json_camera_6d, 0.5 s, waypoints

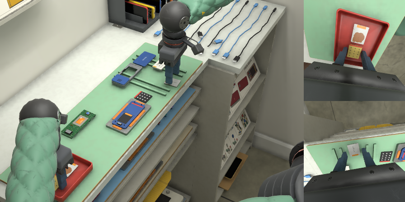R 65 -81 1407, 0 76 66, -42 59 -68, 45. L -242 195 1111, 0 75 66, 86 33 -38, 43. Camera 901, 0 -75 -66
{"right": {"position": [0.065, -0.081, 1.407], "rotation": [0.906, 0.278, -0.319, -0.423, 0.593, -0.685], "gripper": 0.045}, "left": {"position": [-0.242, 0.195, 1.111], "rotation": [0.504, -0.567, 0.651, 0.864, 0.332, -0.380], "gripper": 0.043}}

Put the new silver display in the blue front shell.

{"right": {"position": [0.065, -0.069, 1.418], "rotation": [0.905, 0.269, -0.329, -0.425, 0.590, -0.686], "gripper": 0.045}, "left": {"position": [-0.242, 0.195, 1.111], "rotation": [0.504, -0.567, 0.651, 0.864, 0.332, -0.380], "gripper": 0.043}}
